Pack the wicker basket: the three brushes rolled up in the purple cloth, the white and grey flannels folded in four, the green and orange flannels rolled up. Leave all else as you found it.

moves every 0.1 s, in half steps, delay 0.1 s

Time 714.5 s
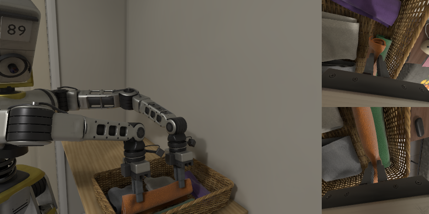C512 R486607403510598483551480416011e432535362 L522607424511598482550479416010e467539485

R500520500 L501520498
R498522499 L501522498
R500520500 L500520500
R498516504 L498516504
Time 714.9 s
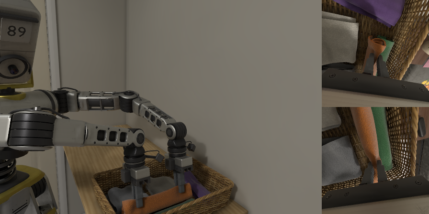C512 R486612402511598482551479416011e432537363 L522612424511598482550479416010e467542484

R496512507502502501500 L496512507502500501500
R495510509504502502500 L495510509504500502500
R496510507 L495510509
R496512507502500501500 L495512509502502501500
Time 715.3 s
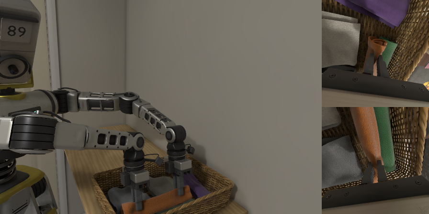C512 R486615404510598483550481416011e433539363 L521615425510598484551481416010e467543485

R495512509504500502500 L495512509504502502500
R495508509505500503500 L496510507505500503500
R493508508505500503500 L494508506507500504500
R494508506507502504500 L493506508507502504500
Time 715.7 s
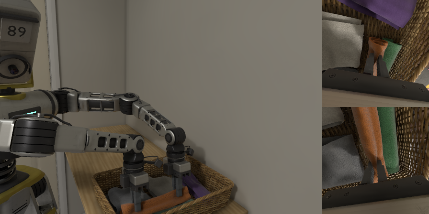C512 R485617405508599486551484416011e433541363 L520617427508599486551484416010e467544485

R495508509507502504500 L495506509507502504500
R495506509507500504500 L495508509507500504500
R495506509507500504500 L495508509507500504500
hold
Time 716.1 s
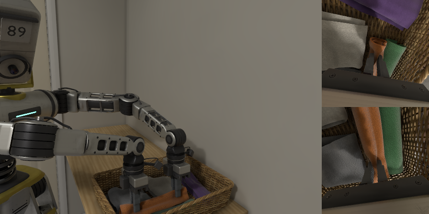C512 R483619407506599491551489415011e433543363 L519619429506599491551489415010e467545483

hold
hold
R502502496505500503500 L502502496505500503500
R504504493509500505500 L504504493509500505500
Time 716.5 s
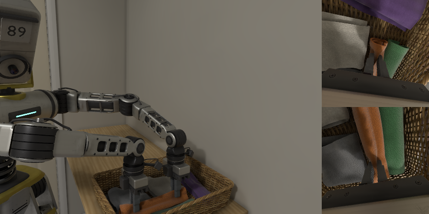C512 R483619408505600492551491415011e433543362 L519619429505600492551491415010e467545483

R506506489511502506500 L506506489511502506500
R506504489511500506500 L505504491511502506500
R505504491511500506500 L505504491511500506500
R505504491509500505500 L505504491509500505500
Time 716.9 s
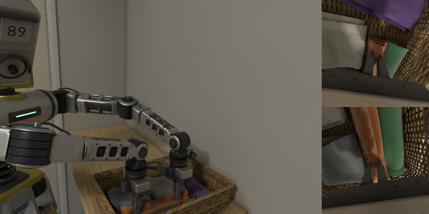C512 R484620406501600499552499414011e432545360 L520620427501600499551499414010e467547474

L503502495505500503500
hold
hold
hold
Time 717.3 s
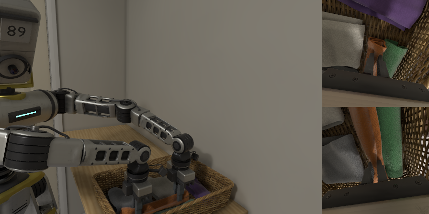C512 R485621405499600503552503414011e432547359 L521620426498600503551503414010e466549468

R502500496497500501510 L501500498496500498510
R503500495494500499519 L503498495495498497520
R504498493 L505496496495498497500
R504496493496500498506 L504496493495500497506
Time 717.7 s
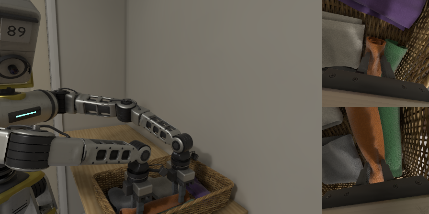C512 R485621404499600500552501414030e432546360 L521620426500600501552501415030e467548470

R503492495496502498500 L503494495
R501490498495500497504 L502490496496500498504
R501488498 L502488496495500497500
R501486498496500498500 L501486498495500497500
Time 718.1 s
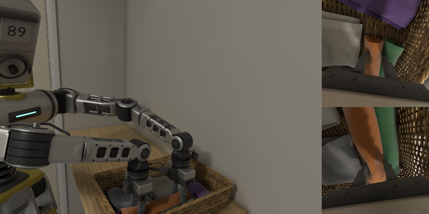C512 R486619403501600497551497414040e432545360 L522619425501600498552497415040e467548471

R503484499496500498500 L501484498496500498500
R503484499495500497500 L501484498496500498500
R501484498495500497500 L501484498496500498500
R498484499496500498520 L502482501496500498520
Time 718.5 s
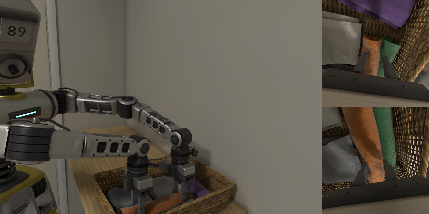C512 R486616403503600494551494414040e432542360 L522616424503600494552494415040e467546474

R498478504 L498478504
R496472507498500499500 L496474507498500499500
R495470509 L495470509
R495468509498500499500 L494468511498500499500
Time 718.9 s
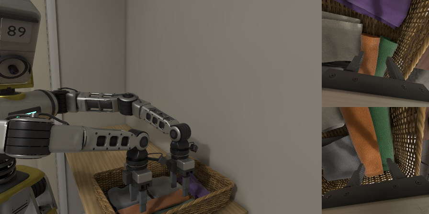C512 R486611403504600492551492415060e432539360 L521611425504600493552491415060e468543478

R495470509 L492470510498500499500e499476522
R494472511 L493472508e498474515
R496482507 L497484505e498484508
Le498496504
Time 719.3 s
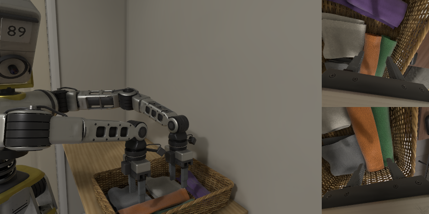C512 R485605405504600492551490415060e432535360 L520604427505599492552490415060e467538482

hold
hold
R493478501498498499540 L495478509500498500540
R488458500499496497540 L491456520500496500540e495468529
